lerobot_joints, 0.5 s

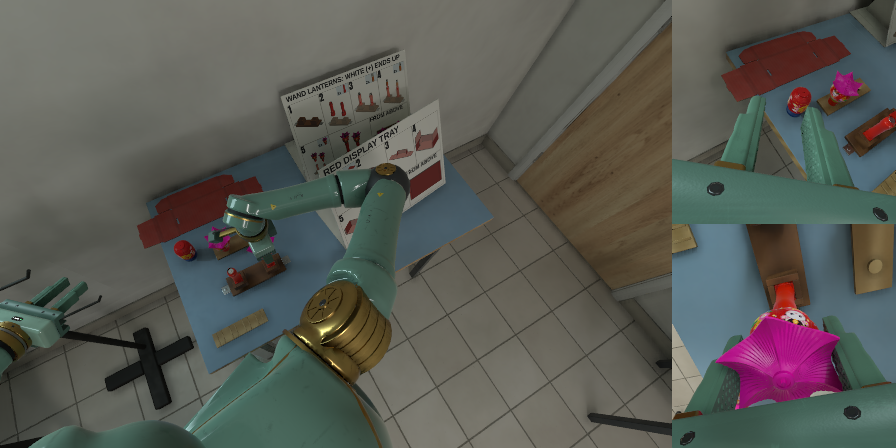R joints 45 67 -62 124 -146 103 -47, 339 -307 164, -1 0 -100, 93 -38 -1, 60. L joints 63 37 -67 102 -119 47 -20, 529 20 300, 38 -75 -54, -89 -45 0, 30. Torso joints 428. Base. Camera 23 -175 997, 24 -33 -91, -78 -63 3
{"right_j1.pos": 44.6, "right_j2.pos": 67.0, "right_j3.pos": -61.6, "right_j4.pos": 123.5, "right_j5.pos": -146.0, "right_j6.pos": 103.3, "right_j7.pos": -47.3, "right_grip.pos": 55, "left_j1.pos": 63.1, "left_j2.pos": 36.7, "left_j3.pos": -67.2, "left_j4.pos": 101.6, "left_j5.pos": -118.7, "left_j6.pos": 47.1, "left_j7.pos": -19.7, "left_grip.pos": 27, "t1.pos": 428.2, "forward.pos": 0.0, "left.pos": 0.0, "turn_left.pos": 0.0}

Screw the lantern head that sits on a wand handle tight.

{"right_j1.pos": 36.7, "right_j2.pos": 65.0, "right_j3.pos": -52.3, "right_j4.pos": 123.6, "right_j5.pos": -150.9, "right_j6.pos": 108.0, "right_j7.pos": 4.1, "right_grip.pos": 46, "left_j1.pos": 63.1, "left_j2.pos": 36.7, "left_j3.pos": -67.2, "left_j4.pos": 101.5, "left_j5.pos": -118.7, "left_j6.pos": 47.2, "left_j7.pos": -19.6, "left_grip.pos": 27, "t1.pos": 428.1, "forward.pos": 0.1, "left.pos": 0.1, "turn_left.pos": 0.0}
